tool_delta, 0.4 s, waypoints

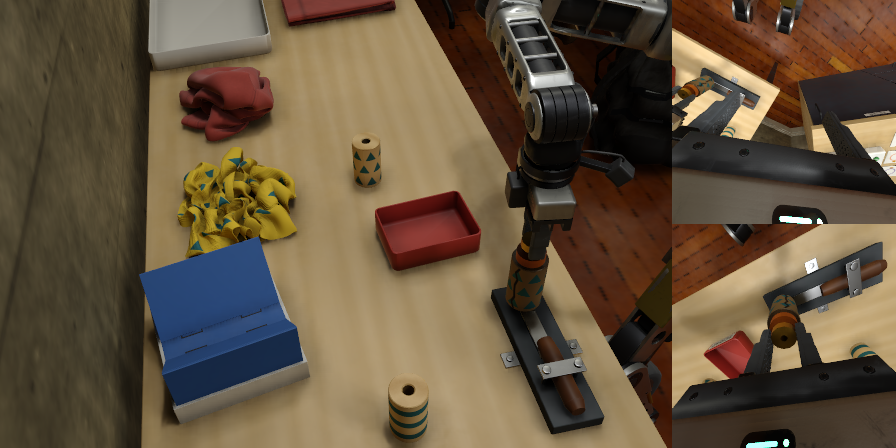R 217 691 640, 0 100 0, 0 0 -100, 30. L 450 493 457, 0 100 0, 47 0 -88, 110. Base. Camera 846, -5 71 71, 100 7 0

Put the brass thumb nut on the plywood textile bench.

R500500500500500594470 L500500500 B500500500
